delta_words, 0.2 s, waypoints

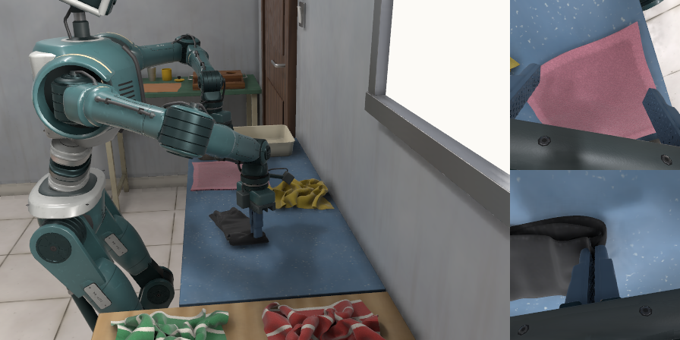R -5 592 1088, 1 100 -3, 50 -3 -87, 3. L -133 496 1444, 1 100 -1, -83 1 56, 109. Base. Camera 1428, -1 37 93, 100 2 0

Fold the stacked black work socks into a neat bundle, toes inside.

R left 17 up 21 away 29 tipnear 5 tipright 3 close 3 L right 0 B500500500
